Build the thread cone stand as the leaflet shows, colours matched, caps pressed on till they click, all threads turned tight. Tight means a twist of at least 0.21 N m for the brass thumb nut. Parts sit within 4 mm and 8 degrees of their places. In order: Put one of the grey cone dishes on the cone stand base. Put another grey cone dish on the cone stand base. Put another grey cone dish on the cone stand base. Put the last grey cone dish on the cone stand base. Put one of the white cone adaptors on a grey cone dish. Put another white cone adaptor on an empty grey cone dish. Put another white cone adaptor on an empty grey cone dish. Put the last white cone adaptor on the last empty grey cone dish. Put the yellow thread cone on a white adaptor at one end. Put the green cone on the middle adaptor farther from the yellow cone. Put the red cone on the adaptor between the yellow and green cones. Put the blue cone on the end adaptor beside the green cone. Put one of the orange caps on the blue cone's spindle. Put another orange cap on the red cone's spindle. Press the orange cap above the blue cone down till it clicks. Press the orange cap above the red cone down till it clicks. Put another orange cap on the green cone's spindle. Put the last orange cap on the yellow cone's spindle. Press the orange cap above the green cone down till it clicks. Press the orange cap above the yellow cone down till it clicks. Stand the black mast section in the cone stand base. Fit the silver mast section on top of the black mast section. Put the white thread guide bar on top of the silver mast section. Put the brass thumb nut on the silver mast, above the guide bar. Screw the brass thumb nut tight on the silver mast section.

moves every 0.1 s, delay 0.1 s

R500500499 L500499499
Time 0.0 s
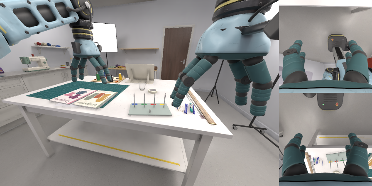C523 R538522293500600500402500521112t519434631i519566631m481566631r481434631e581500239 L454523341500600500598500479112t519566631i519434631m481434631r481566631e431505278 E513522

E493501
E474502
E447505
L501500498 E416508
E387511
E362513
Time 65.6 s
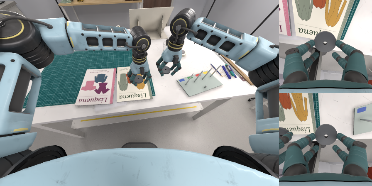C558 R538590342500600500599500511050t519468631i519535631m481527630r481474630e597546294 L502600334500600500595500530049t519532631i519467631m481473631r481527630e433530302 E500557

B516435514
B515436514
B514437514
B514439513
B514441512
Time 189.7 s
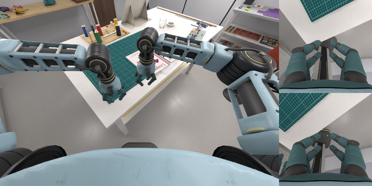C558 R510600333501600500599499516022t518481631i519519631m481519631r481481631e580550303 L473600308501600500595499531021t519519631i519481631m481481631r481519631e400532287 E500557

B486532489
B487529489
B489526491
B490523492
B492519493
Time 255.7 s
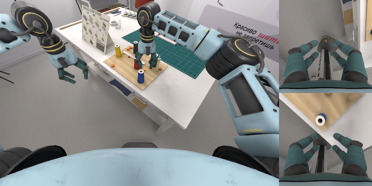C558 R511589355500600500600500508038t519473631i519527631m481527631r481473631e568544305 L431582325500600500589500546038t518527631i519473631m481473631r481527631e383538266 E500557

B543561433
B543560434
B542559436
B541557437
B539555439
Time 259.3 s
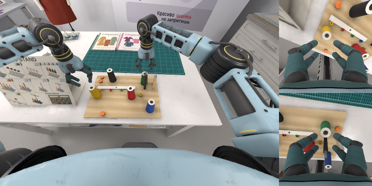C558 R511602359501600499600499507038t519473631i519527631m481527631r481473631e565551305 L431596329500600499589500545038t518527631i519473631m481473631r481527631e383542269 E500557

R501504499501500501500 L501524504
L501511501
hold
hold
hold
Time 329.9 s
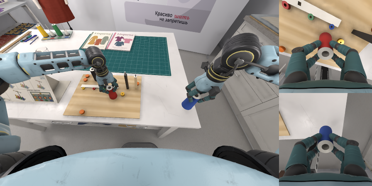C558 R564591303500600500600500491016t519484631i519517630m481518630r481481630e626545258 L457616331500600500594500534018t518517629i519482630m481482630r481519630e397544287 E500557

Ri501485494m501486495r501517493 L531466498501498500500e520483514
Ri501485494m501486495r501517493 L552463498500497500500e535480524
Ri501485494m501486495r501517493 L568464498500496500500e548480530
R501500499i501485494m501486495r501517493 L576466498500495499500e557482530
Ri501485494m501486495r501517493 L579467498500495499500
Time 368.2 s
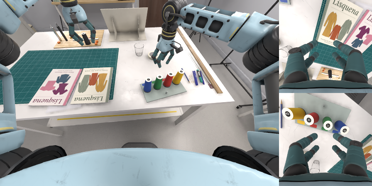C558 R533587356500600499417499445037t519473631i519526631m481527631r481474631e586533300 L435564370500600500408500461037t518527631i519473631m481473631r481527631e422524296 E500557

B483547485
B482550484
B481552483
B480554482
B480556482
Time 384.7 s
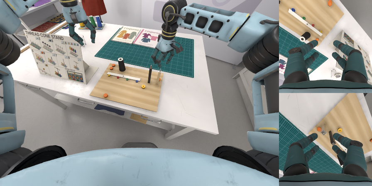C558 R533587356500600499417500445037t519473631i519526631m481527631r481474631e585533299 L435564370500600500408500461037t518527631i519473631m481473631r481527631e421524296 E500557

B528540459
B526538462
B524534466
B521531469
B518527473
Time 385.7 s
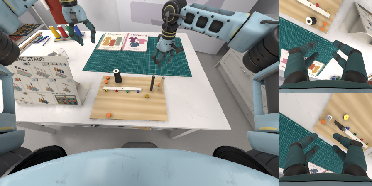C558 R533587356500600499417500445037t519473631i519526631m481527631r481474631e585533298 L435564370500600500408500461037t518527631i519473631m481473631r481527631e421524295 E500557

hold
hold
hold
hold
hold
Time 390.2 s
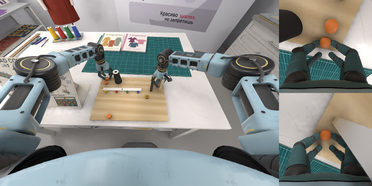C558 R537634357500600500415500447024t519481632i519521632m481518631r481483631e584554301 L440634373500600500402500478024t518520632i519479632m481483631r481516631e422556302 E500557

Rt500507497m500491497r500509497
Rt500509497i500486495m500491497r500508497 Lt500490497i500514496m500509497r500492497
Lt500493498i500509498m500501500r500499500
Rm500497499r500503499 Lt500495499i500505499m500496502r500504502
Rm500499500 Li500506498
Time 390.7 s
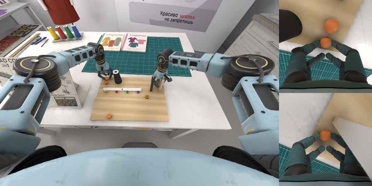C558 R537634356500600500415500447023t519481631i519519631m481509627r481491627e584554301 L440634373500600499402500478023t518520631i519481631m481491627r481508627e423556302 E500557

hold
Li500507498
R501495499 L501493498
R501486499 L501484498
R500469499 L500467498
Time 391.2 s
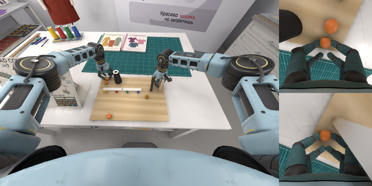C558 R537634356500600500415500447023t519481631i519519631m481508627r481492627e584554301 L440634373500600499402500479024t518520631i519480631m481487629r481512629e422556302 E500557

R500451499 L500449498
R500436498 L505436494500501500500
R500427498e503466497 L514430489500505500500t500495499i500509498m500501500r500499500e492463495
R502423494 L524437482500517500500t500494498i500510497m500502499r500498499e493465494
R506422488 L534452475500535500500t500493498i500511497m500504499r500496499
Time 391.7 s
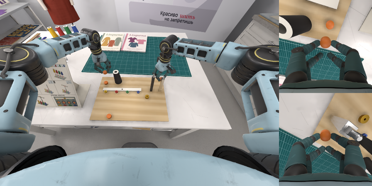C558 R536614356500600501415500447023t519481631i519519631m481508627r481492627e587545300 L442614372500600500402500480024t518520631i519480631m481486629r481512629e417545300 E500557

R510434483499489499500 L544469468499551500500t500492497i500513496m500504498r500496498
R511454481499470499500 L553482462499561501500i500514495m500505498r500495498
R510474482499452499500 L559491459499564501500t500491497i500515495
R511485482499442500500 L562495457499565500500
R511490481499439500500 L563496457499564500500
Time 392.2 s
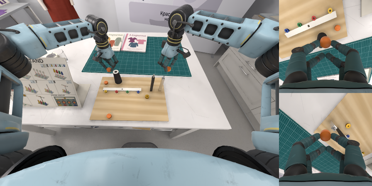C558 R540590351500600500433500426023t519481631i519519631m481508627r481492627e593534295 L460600360499600500411499546023t518519630i519480631m481492627r481507627e415536298 E500557

R512493478499439500500 L563495456499564500500
R513495476500438500500 L563495455499564500500e524496508
R514497474500438500500 L563496455499565499500e527496508
R515498473500438500500 L562496456499564499500
R515500473499438499500e519503485 L562496456499564499500
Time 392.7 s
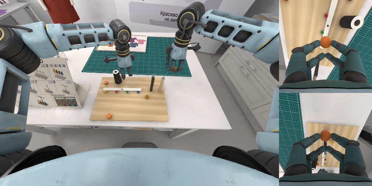C558 R545587341500600500525500403023t519481631i519519631m481508627r481492627e603536289 L489598340499600500495500600023t518519630i519481631m481492627r481507627e425534301 E500557

R514500474499438499500e519503484 L561495457500563500500
R514500474499438499500e518503484 L561495457500563500500
R513502474499440500500 L555496461500557499500
R512507476500442500500 L545497467499547499500
R510516481500454500500 L530498478499532499500
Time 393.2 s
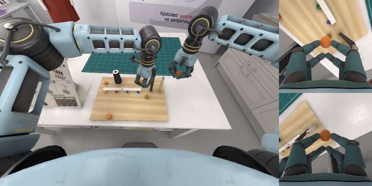C558 R551587331501600500587500451023t519481631i519519631m481508627r481492627e610537283 L512596324499600501570500572023t518519630i519481631m481492627r481507627e439534303 E500557

R506525487499472500500 L515498488500518499500
R502525493 L505499495
R499517496 Lt500494499i500511497m500497501r500503501
R499507498 Lt500497499i500507498m500494502r500506502
hold
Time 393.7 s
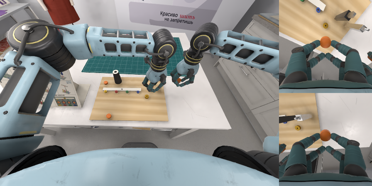C558 R554595326500600499600500491023t519481631i519519631m481508627r481492627e614542280 L520596319500600501588500548023t518520630i519480631m481492627r481507627e445534304 E500557

R500499499501500500500 Lt500496499
R499499499 Lm500498501
hold
hold
hold
L498500499
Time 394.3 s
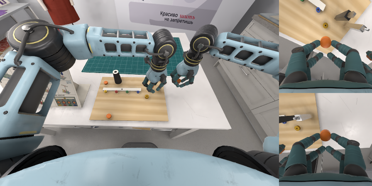C558 R554596326500600500600500491023t519481631i519519631m481508627r481492627e614542279 L520596319500600501587500549024t518520631i519480631m481486629r481513629e445534304 E500557

R498499499 L497500499
hold
hold
hold
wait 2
B499497502
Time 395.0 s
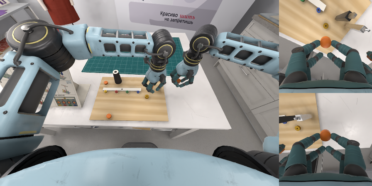C558 R553596326500600500600500491023t519481631i519519631m481508627r481492627e614542280 L519596319500600501587500549024t518520631i519480631m481486629r481513629e444535304 E500557

B496492506
B494485510
B491479514
B489474518
B487469522
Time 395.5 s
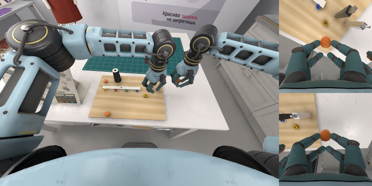C558 R554596326500600500600500491023t519481631i519519631m481508627r481492627e614542279 L519596319500600501587500549024t518520631i519480631m481486629r481513629e445534303 E500557

B485463526
B483458530
B481453533
B479449535
B478445538
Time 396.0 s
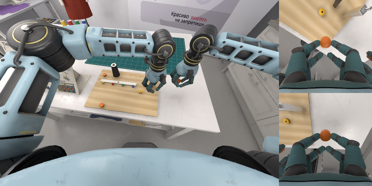C558 R554596326501600500600499491023t519481631i519519631m481508627r481492627e612542279 L519596319500600501587500549024t518520631i519480631m481486629r481513629e443534305 E500557

B477442540
B476439542
L500500500 B475437544
B474435546
B474434546
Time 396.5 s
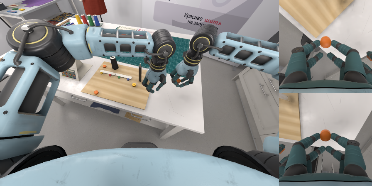C558 R554596327500600500600500491023t519481631i519519631m481508627r481492627e612542279 L519596319500600501587500549024t518520631i519480631m481486629r481513629e443535306 E500557

B474433547
B474432547
B474432547
B474434546
B474436545
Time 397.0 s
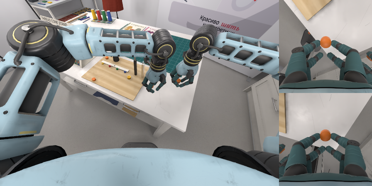C558 R554596327500600500600500491023t519481631i519519631m481508627r481492627e611542279 L519596319500600501587500549024t518520631i519480631m481486629r481513629e442535306 E500557

B475438543
B476440541
B478443540
B479446538
B480450534
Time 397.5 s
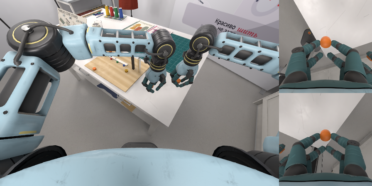C558 R553596327500600500600500491023t519481631i519519631m481508627r481492627e611542280 L519596319500600501587500549024t518520631i519480631m481486629r481513629e443535306 E500557

B481455531
B484460528
B486465525
B488471521
B489476517
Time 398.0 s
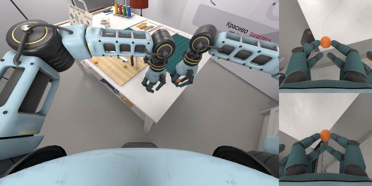C558 R553596327500600500600500491023t519481631i519519631m481508627r481492627e612542280 L519596319500600501587500549024t518520631i519480631m481486629r481513629e443535305 E500557

B492482512
B495488508
B497494504
B499497502
B500497502
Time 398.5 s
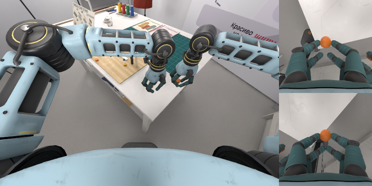C558 R553596327500600500600500491023t519481631i519519631m481508627r481492627e613542280 L519596319500600501587500549024t518520631i519480631m481486629r481513629e444535304 E500557

B501494503
B501491504
B502488505
B502485507
B502481508
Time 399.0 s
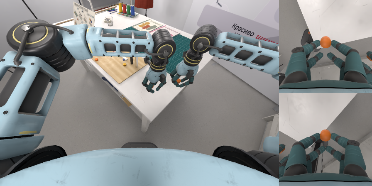C558 R554596327500600500600500491023t519481631i519519631m481508627r481492627e613542279 L519596319500600501587500549024t518520631i519480631m481486629r481513629e444535304 E500557

B503478510
B504476511
B504473512
B504470513
B504467514
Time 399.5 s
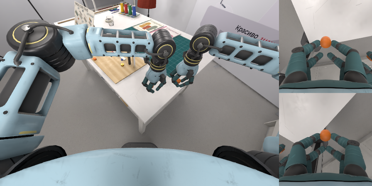C558 R554596326500600500600500491023t519481631i519519631m481508627r481492627e613542279 L519596319500600501587500549024t518520631i519480631m481486629r481513629e444535304 E500557

B504465516
B505462517
B506459518
B506456519
B506454520
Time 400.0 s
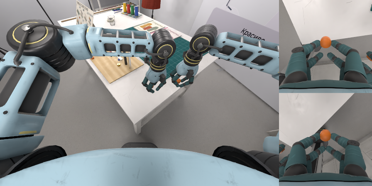C558 R554596327500600500600500491023t519481631i519519631m481508627r481492627e612542279 L519596319500600501587500549024t518520631i519480631m481486629r481513629e443535304 E500557

B506452521
B507451522
B508448523
B508446524
B508444525
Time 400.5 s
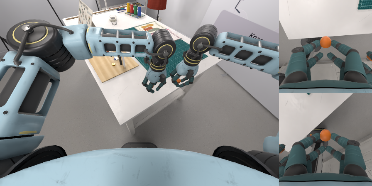C558 R554596327500600500600500491023t519481631i519519631m481508627r481492627e614542280 L519596319500600501587500549024t518520631i519480631m481486629r481513629e445535304 E500557

B508443526
B508441527
B509439527
B509437527
B509436528
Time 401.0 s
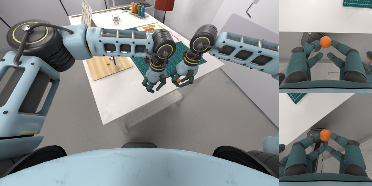C558 R554596327500600500600500491023t519481631i519519631m481508627r481492627e614542280 L519596319500600501587500549024t518520631i519480631m481486629r481513629e445535304 E500557

B509435529
B510434529
B510433530
B510433530
B510432530
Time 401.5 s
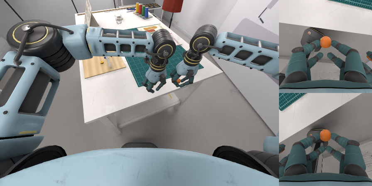C558 R554596327500600500600500491023t519481631i519519631m481508627r481492627e611542278 L519596319500600501587500549024t518520631i519480631m481486629r481513629e442535304 E500557

B510431530
B510431531
B510431531
B510431531
B511431531
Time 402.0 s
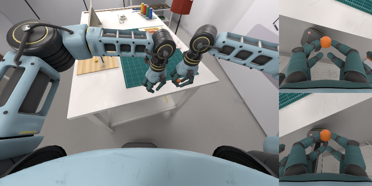C558 R553596327500600500600500491023t519481631i519519631m481508627r481492627e611542278 L519596319500600501587500549024t518520631i519480631m481486629r481513629e442535304 E500557

B511431531
B510431530
B510432530
B510432530
B510433530
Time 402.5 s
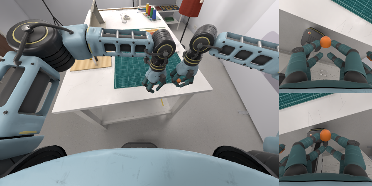C558 R553596327500600500600500491023t519481631i519519631m481508627r481492627e610542278 L519596319500600501587500549024t518520631i519480631m481486629r481513629e442535304 E500557

B509434529
B509435529
B509436529
B509437528
B509439527
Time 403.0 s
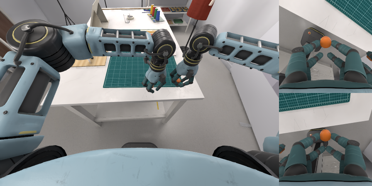C558 R553596327500600500600500491023t519481631i519519631m481508627r481492627e611542278 L519596319500600501587500549024t518520631i519480631m481486629r481513629e442535304 E500557

B509440526
B509442526
B508444525
Rt500508498i500485494 B508446524
B507447523
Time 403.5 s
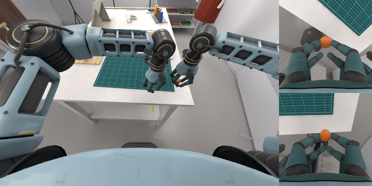C558 R553596326500600500600500491023t519481631i519519631m481508627r481492627e611542278 L519596319500600501587500549024t518520631i519480631m481486629r481513629e442535304 E500557

B507449523
B507452522
B506454520
B506456519
B506459519
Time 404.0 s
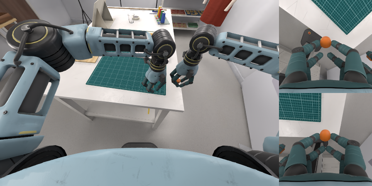C558 R553596326500600500600500491022t519480631i519519630m481508627r481492627e611542279 L519596319500600501587500549024t518520631i519480631m481486629r481513629e442535304 E500557

B505461518
Ri500487495 B504464516
B504466514
B504469513
B504472513
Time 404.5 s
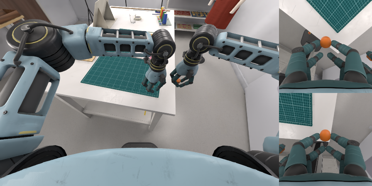C558 R553596326500600500600500491022t519480631i519519630m481508627r481492627e612542279 L519596319500600501587500549024t518520631i519480631m481486629r481513629e443535304 E500557

B504476511
B503478510
B502481508
B502484507
B502487506
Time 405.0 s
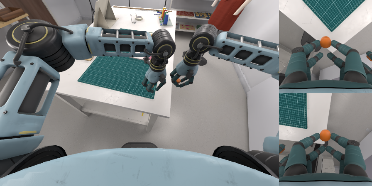C558 R553596326500600500600500491022t519480631i519519630m481508627r481492627e613542279 L519596319500600501587500549024t518520631i519480631m481486629r481513629e443535303 E500557

B501490505
B501493503
B500496501
B500497502
B500494506
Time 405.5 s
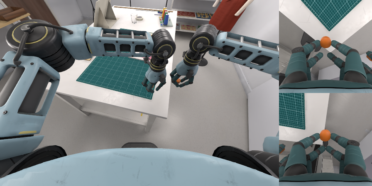C558 R553596326500600500600500491022t519480631i519519630m481508627r481492627e613542280 L519596319500600501587500549024t518520631i519480631m481486629r481513629e444535303 E500557

B500488513
B499480521
B499472528
B500465534
B500459541
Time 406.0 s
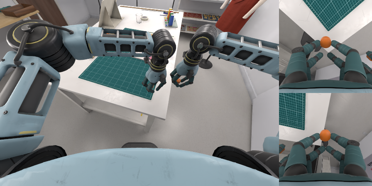C558 R554596326501600500600499491022t519480631i519519630m481508627r481492627e613542278 L520596319500600501587500549024t518520631i519480631m481486629r481513629e445535304 E500557

B500454547
B501449551
B501445555
B501442559
B501439562
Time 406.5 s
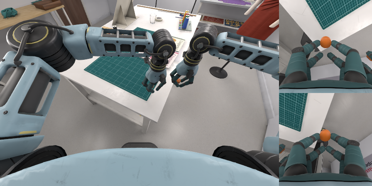C558 R554596327500600500600500491022t519480631i519519630m481508627r481492627e612542277 L519596319500600501587500549024t518520631i519480631m481486629r481513629e444535305 E500557

B501437564
B501436565
B501436565
B501436564
B501438563
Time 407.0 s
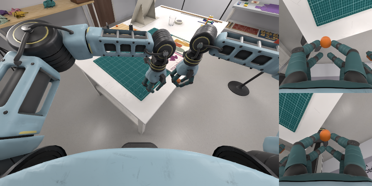C558 R554596327500600500600500491022t519480631i519519630m481508627r481492627e612542277 L519596319500600501587500549024t518520631i519480631m481486629r481513629e443535305 E500557

B501440561
B501444557
B501448553
B501453548
B500457543
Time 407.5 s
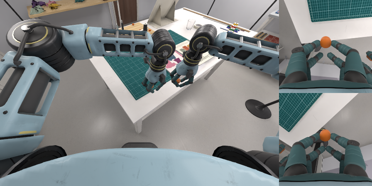C558 R553596327500600500600500491022t519480631i519519630m481508627r481492627e611542278 L519596319500600501587500549024t518520631i519480631m481486629r481513629e443535305 E500557

B500463537
B500470530
B499478523
Rt500510497i500487496 B499485516
B500492509
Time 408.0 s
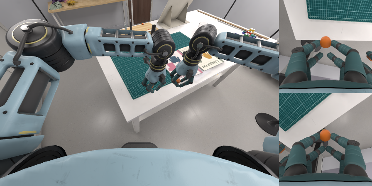C558 R553596326500600500600500491022t519480631i519519630m481508627r481492627e612542279 L519596319500600501587500549024t518520631i519480631m481486629r481513629e443535304 E500557

B500496503
B501497500
B502494501
B503490502
B504487503
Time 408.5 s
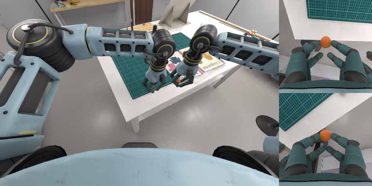C558 R554596327501600500600499491022t519481631i519519631m481508627r481492627e614542280 L520596319500600501587500549024t518520631i519480631m481486629r481513629e445535304 E500557

B505483504
B506480505
B506477506
B507474507
B509471508
